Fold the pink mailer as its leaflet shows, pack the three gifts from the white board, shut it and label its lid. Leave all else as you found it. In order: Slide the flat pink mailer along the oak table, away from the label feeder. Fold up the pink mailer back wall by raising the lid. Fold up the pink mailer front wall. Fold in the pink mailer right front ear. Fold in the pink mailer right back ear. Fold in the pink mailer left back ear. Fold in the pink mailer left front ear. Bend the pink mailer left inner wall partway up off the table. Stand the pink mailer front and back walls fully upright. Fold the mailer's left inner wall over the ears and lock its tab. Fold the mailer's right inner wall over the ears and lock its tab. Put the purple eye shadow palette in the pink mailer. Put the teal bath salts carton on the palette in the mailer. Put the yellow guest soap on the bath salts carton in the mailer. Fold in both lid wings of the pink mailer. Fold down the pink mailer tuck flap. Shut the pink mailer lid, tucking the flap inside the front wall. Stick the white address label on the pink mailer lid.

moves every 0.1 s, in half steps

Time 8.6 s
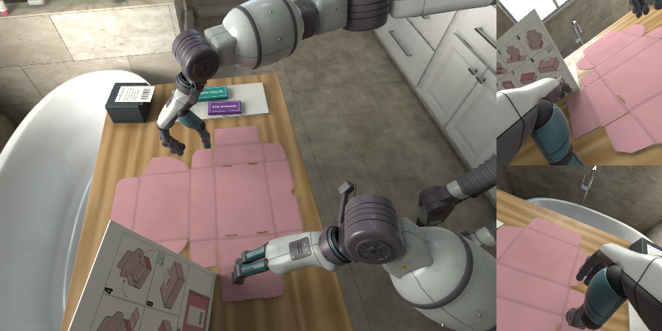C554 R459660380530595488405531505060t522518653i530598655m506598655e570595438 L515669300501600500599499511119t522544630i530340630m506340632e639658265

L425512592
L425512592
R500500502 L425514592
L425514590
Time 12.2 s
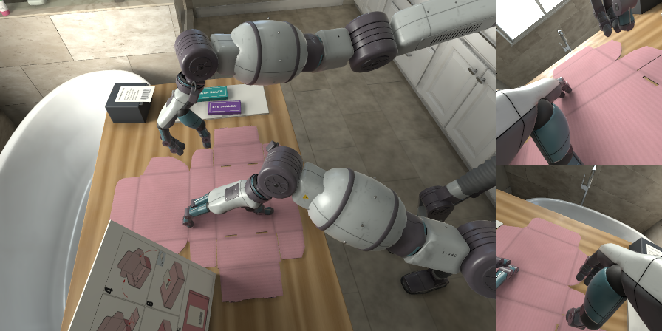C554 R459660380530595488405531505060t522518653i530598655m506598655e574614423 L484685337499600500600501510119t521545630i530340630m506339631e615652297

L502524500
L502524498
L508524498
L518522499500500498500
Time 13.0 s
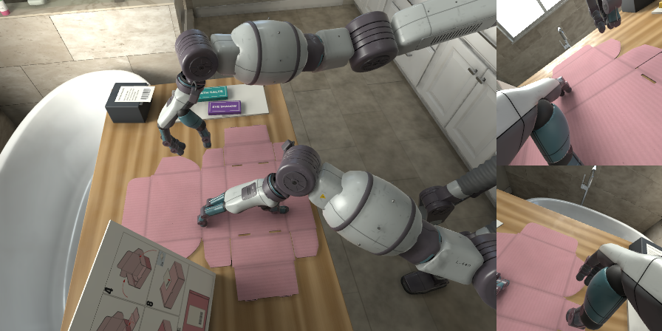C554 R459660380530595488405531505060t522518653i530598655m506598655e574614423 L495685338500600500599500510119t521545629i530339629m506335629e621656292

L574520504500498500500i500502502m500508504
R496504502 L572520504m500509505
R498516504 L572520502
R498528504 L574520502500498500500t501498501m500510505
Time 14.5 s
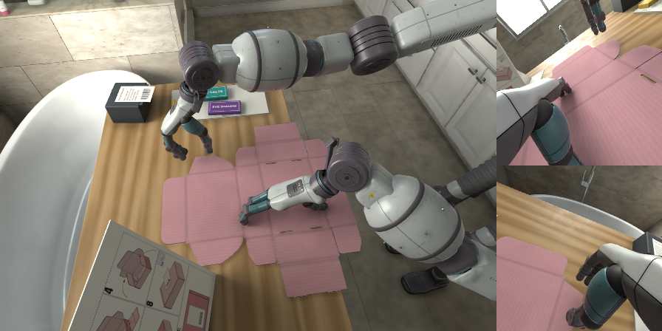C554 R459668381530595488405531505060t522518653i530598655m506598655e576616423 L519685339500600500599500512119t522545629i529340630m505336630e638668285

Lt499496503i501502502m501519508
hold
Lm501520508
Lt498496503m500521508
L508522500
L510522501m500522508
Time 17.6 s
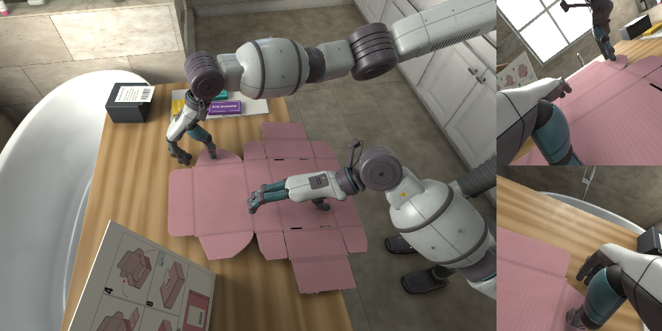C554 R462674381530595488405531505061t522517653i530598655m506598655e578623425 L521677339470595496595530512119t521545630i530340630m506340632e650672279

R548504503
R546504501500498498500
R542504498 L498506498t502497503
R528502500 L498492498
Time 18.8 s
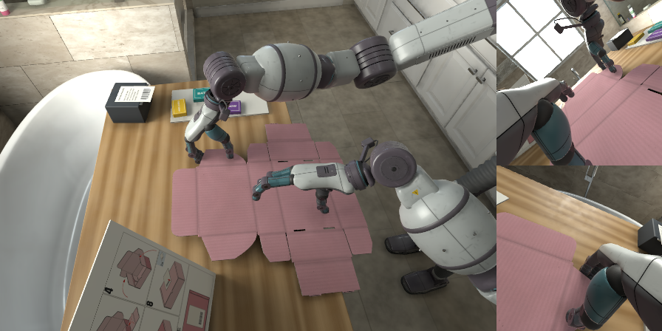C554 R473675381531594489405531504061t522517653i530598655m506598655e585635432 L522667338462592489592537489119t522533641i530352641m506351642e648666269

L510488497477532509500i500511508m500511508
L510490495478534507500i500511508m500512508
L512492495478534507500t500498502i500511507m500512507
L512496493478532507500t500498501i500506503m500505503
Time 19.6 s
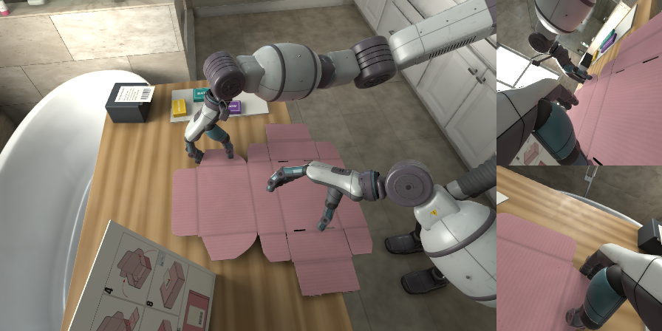C554 R473675381531594489405531504061t522517653i530598655m506598655e585635432 L526666336446582480572533439119t522519650i530370653m506369654e650652248

L508516494478532507500t500498500i501500500m500501500
L508518494478532507500t500497501i500499500
L506518496478534507500
L506520496478534507500t500499501
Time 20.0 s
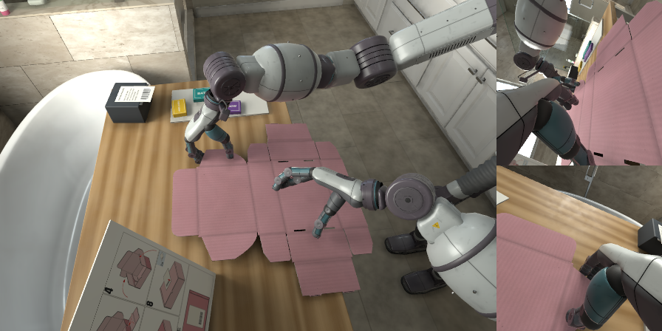C554 R473675381531594489405531504061t522517653i530598655m506598655e585635432 L527669335437575480554524419119t522514651i530370654m506370654e650643240

L506516494478532507500t500499500
L506518494478532507500
L506518494478532507500
L506518496478532507500
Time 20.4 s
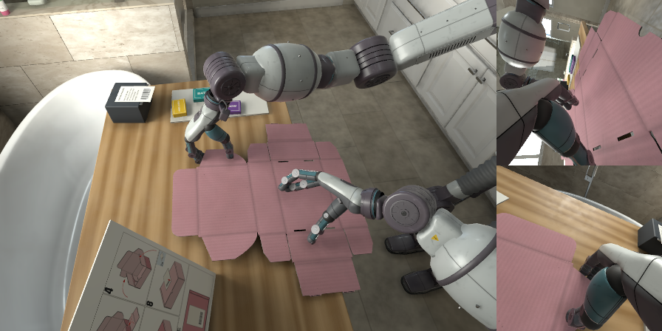C554 R473675381531595489405531504061t522517653i530598655m506598655e585635432 L528672335429568484533512406119t522514651i530372654m506370654e649634233

L506518494478530505500
L504520496486520503500
L502522498
L502526502
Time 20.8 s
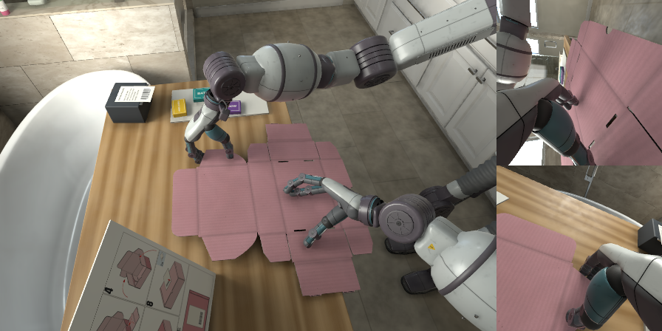C554 R473675381531594489405531504061t522517653i530598655m506598655e585635432 L529676334424564487519503402119t522513651i530372654m506370654e647627230

L500524500
L500526500
R498500500 L498528500i502498499
R494500500 L490524497
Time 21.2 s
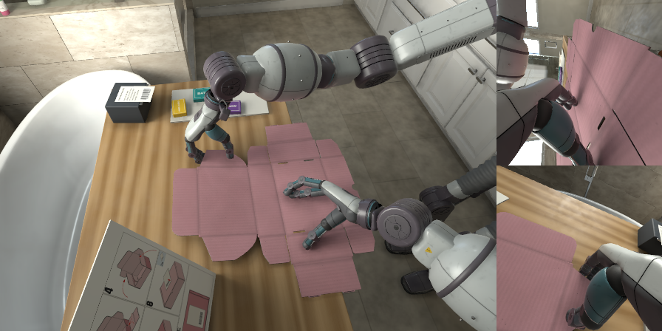C554 R473674381531595489405531504061t522517653i530599655m506598655e585635432 L529679335424564488519504402119t519514651i526372654m506370654e648629231

R488502499 L482522495t503500501i504497499
R482504497 L474520495i505496499
R482504497 L472520494t505499501
R486502497 L478520495t506498501i506495499
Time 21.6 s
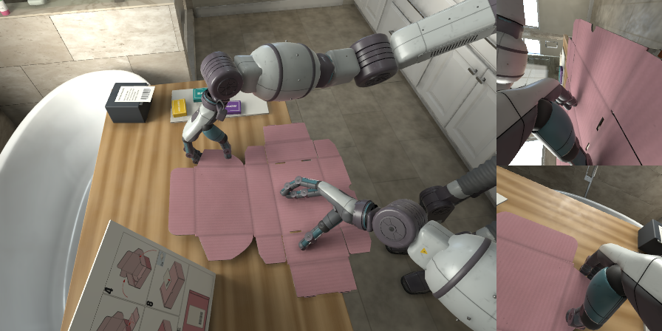C554 R471675381531594489405531504061t522517653i530599655m506598655e583633431 L527679334424564489519505402119t518515651i526372654m506370654e646629232

Ri500498500 L486520495t507498501i507496499
L490520495t508498501i507497499
Lt508498501i508498500
Ri501497500 Lt509498501i508499500
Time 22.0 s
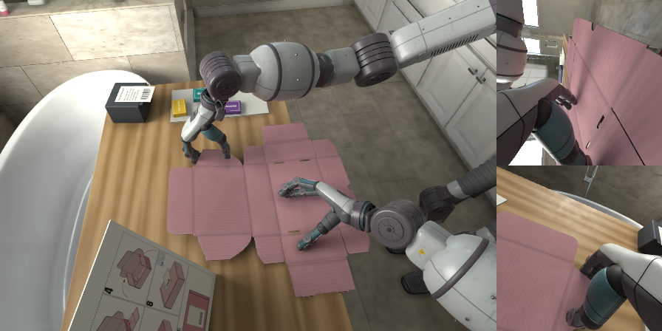C554 R471674381531595489405531504061t522517653i530599655m506598655e583632430 L526679334424564488519504402119t519514651i528368652m506370654e646629232

L490522497t509498501i509500500
L486522497t509498501
Ri500497499 L482524497t509498501i508501501
L478524497i507502501
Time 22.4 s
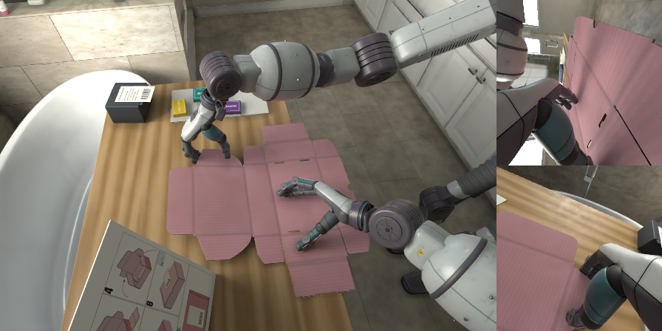C554 R471674381530595489405531504061t522517653i530598654m506598655e583632430 L525679334424564488519505402119t520516651i530366652m506370654e645628232

R496504498 L478524497t509497502i507504502
Ri500498500 L478526495t509496502i506505502
L480526495t508494502i505506502
Li505507502
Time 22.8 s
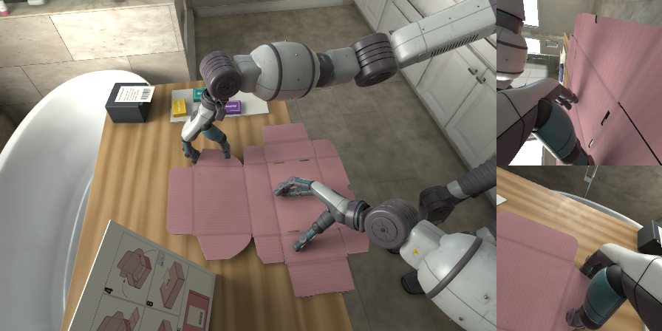C554 R471674381530595489405531504061t522517653i530598654m506598655e583632430 L523678334424564489519505402119t522518651i532366652m506370654e643628233

Lt507492503i504508503
Lt507491503i504509503
Lt504493502i502506502
Ri500498501 L488524493t501491503i499507503m500501501
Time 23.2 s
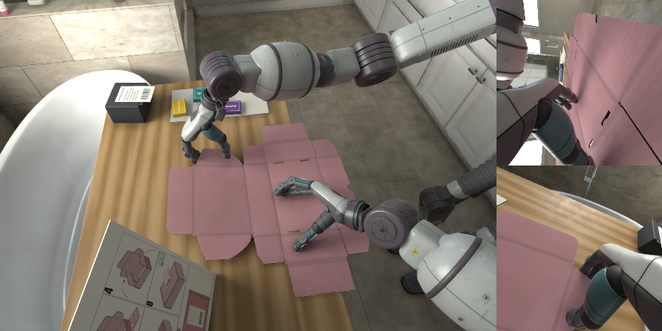C554 R471674381530595489405531504061t522517653i530598654m506598655e583632430 L523679334424564489519505402119t521517650i531365652m506370654e643627233

L490516493t500490503m500502501
L494502494496500498500t501488503i500509503m500503500
Ri500497500 L502494496t502490503m500502500
L514488499498500500500t502494502
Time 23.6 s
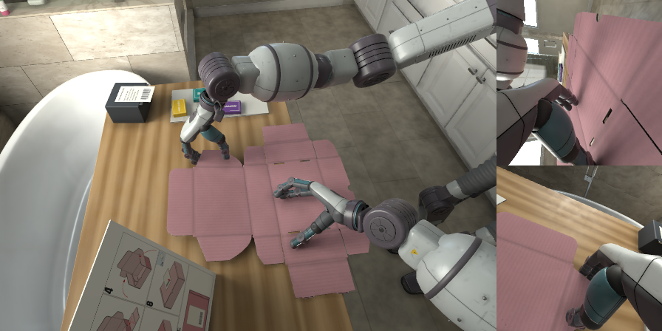C554 R470675381531594489405531504060t522517653i530597655m506598655e583632431 L523678333425565488518503402114t521507654i529372654m506373655e643626232

L526492501t501499500m500499500
L528496500500502500500t500504499i501501501m500501500
L524508499t500508498i500496499m500497500
R502504500i500500499 L516518499
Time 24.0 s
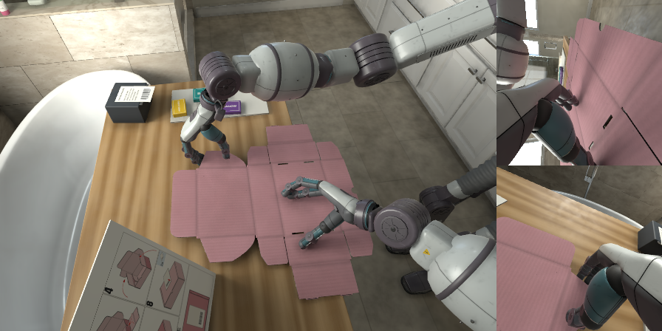C554 R470674381531595489405531504060t522517653i530597655m506598655e583632430 L528678333424565489517503402119t521512652i529372654m506372655e646626230

R512504503500502500500 L510526501
R522502505500504500500i500501499 L504528500
R518502505 L502524500i503499500
Lt504501500i504499500
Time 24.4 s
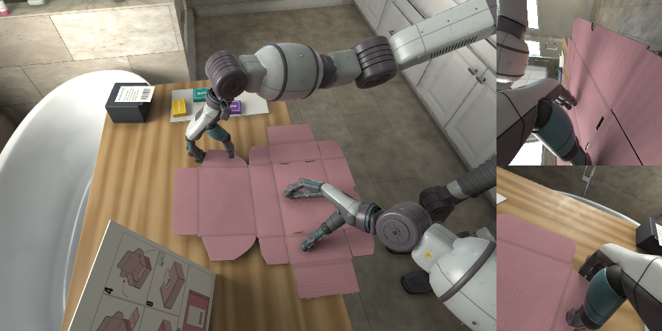C554 R474674382530595488405531506061t522517653i530600654m506598655e585636433 L529679333424564489517505402119t517513652i525371653m506370655e648628230

Ri500497500 Lt506501501
Lt508501501i505499500
Ri500497501 Li506498500
R504500498 L502518500t510500501i507498500
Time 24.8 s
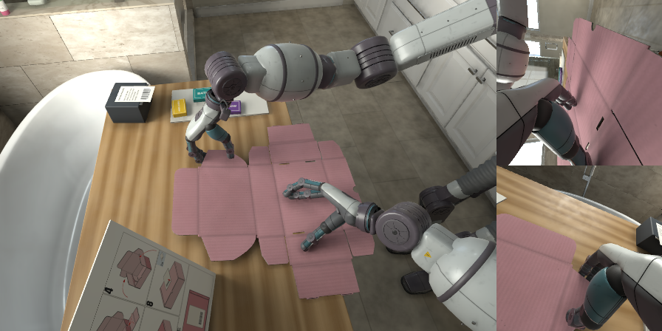C554 R474675382530595488405531506061t522517653i530599655m506598655e585636433 L529679334424564490517505402119t517514651i525371653m506370655e648628230

R510502499500502500500 L510520501t510500501
R516502499 L518522501t511501501i508498500
R518502501500502500500i499496500 L524524503
R514500501 L522524503t513501500i509499500
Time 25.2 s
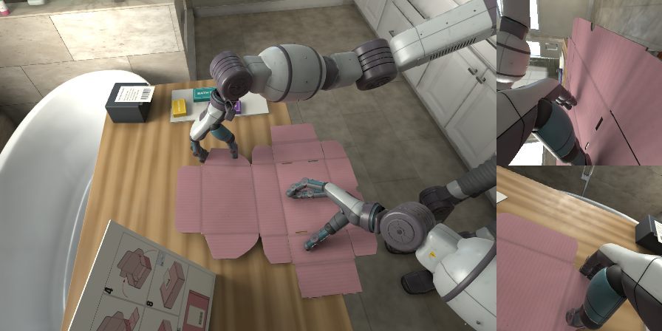C554 R477675382530595488405531507060t522517653i529598655m506598655e587638434 L531680334424564490517505402119t516513652i525370653m506370655e650629230

R508502500i500497500 Lt514501500i510499500
Lt516501500
R496502498500500498500 L504524500t517501501i511500501
Ri501498499 Lt517501501i512500501
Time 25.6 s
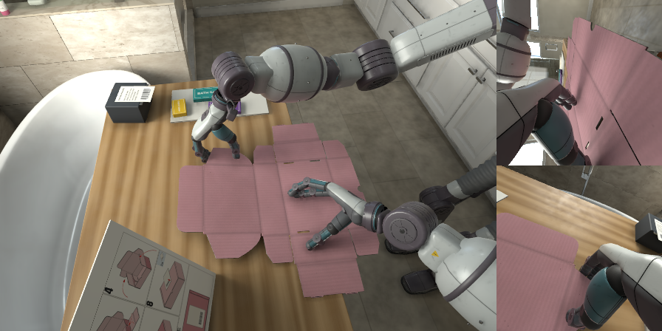C554 R478675382530594487405531507060t522517653i529597655m506598655e587639434 L532679334423563490517505402119t517513651i526369653m506370655e650629230

R498500498 Lt518501501
R500500500 L506522500500500496500t518502500i513501500
R504500502 L506512496514502497500t518502500i513501500
R510500505500502500500 L506502494526502497500t518501500i513500500
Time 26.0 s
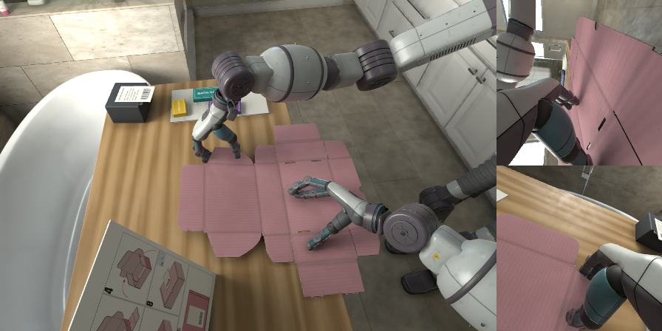C554 R478675382531594487405532508060t522517653i530597654m506598655e588639435 L532678334423564493517510402119t518515651i535373655m506370655e651629229

R516500505i500500501 L505502490522500497500t519500500
R516500505 L504508494512502499500t521500501i503496499
R510502503 L508514498508510498500i495496499
Ri500499500 L512516499506518498500t520500500i492497499
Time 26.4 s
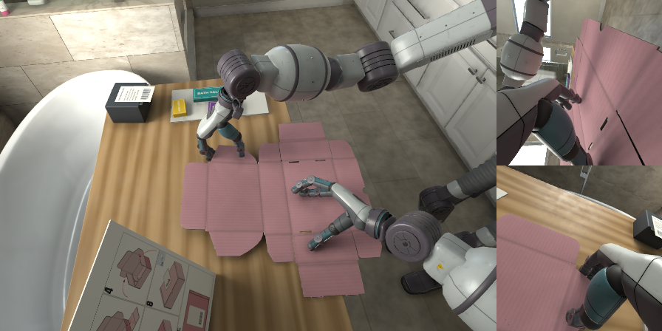C554 R481675383530594487405531508061t522517653i530598655m506598655e590642437 L534677334423564500511514402119t519515651i537371654m506370655e652626226

L508514494t522499501i491499500
R500502498
L502524498500500496500t519498501
Ri500499499 L500526500494500496500
